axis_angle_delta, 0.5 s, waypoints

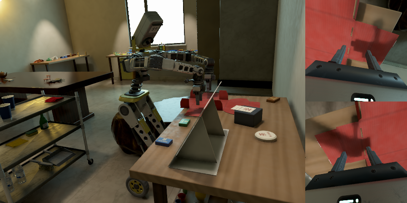R 503 -134 69, 0 11 -99, 0 99 11, 60. L 503 163 69, 0 -11 -99, 0 99 -11, 60. Base. Camera 872 -1549 537, -43 85 -30, 90 43 -8

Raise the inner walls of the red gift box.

right position: 0.0 -9.3 -1.7; rotation: 1.00 -0.02 -0.02 4.2
left position: 0.2 9.5 -1.7; rotation: -1.00 -0.04 0.02 4.0
